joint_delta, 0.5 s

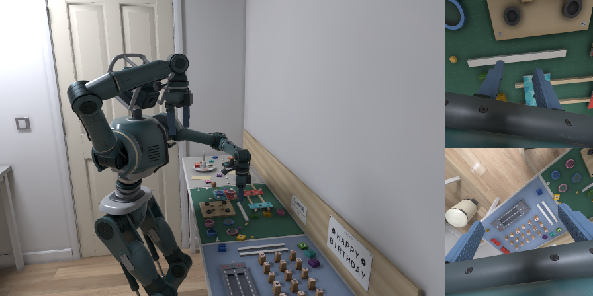R joints -9 140 45 95 -36 106 -142, 333 -251 1313, 0 0 -100, 0 100 0, 110. L joints 65 43 -74 102 72 -92 62, 454 187 881, 0 0 -100, -10 99 0, 43. Torso joints 408. Base. Camera 764 -1260 1551, -26 93 -27, 96 27 0

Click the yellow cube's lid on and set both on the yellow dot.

R500502501500501500501500 L499502500502500501500500 B516436355
